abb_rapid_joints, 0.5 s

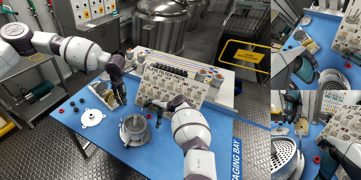R joints 112 57 -99 78 131 -57 -39, 768 -318 45, -28 23 -93, 64 77 0, 119, tips 21 -28 143, 30 144 145, 6 144 146. L joints 134 12 -107 89 105 -80 136, 693 -158 166, -26 -48 -84, -38 -75 54, 14, tips 21 -41 153, 31 -75 154, 6 -76 154. Torso joints 436. Base. Camera 243 -471 773, 65 34 -68, 48 -88 2
T_ROB_R: MoveAbsJ [112.4,57.3,-98.9,78.4,130.8,-56.9,-38.6], vmax, fine, tool0;
T_ROB_R: g_MoveTo 119.0;
T_ROB_R: Set_thumb [21.5,-27.6,143.4];
T_ROB_R: Set_index [30.3,143.8,144.6];
T_ROB_R: Set_middle [5.9,144.5,146.0];
T_ROB_L: MoveAbsJ [134.3,11.7,-107.4,89.4,104.9,-80.3,136.2], vmax, fine, tool0;
T_ROB_L: g_MoveTo 13.6;
T_ROB_L: Set_thumb [21.4,-41.4,152.7];
T_ROB_L: Set_index [30.5,-75.1,154.1];
T_ROB_L: Set_middle [5.7,-75.8,154.4];
Set_torso [436.1];
Set_base [0.0,0.0,0.0];

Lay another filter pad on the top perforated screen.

T_ROB_R: MoveAbsJ [112.3,57.2,-98.9,78.4,130.8,-56.9,-38.7], vmax, fine, tool0;
T_ROB_R: Set_thumb [20.9,-27.8,143.7];
T_ROB_R: Set_index [30.3,144.6,144.1];
T_ROB_L: MoveAbsJ [141.0,10.6,-116.5,89.0,98.7,-90.2,139.8], vmax, fine, tool0;
T_ROB_L: g_MoveTo 20.2;
T_ROB_L: Set_thumb [21.5,-37.6,153.6];
T_ROB_L: Set_index [29.5,-78.3,154.2];
T_ROB_L: Set_middle [5.7,-78.2,154.5];
Set_base [0.0,-0.1,0.0];
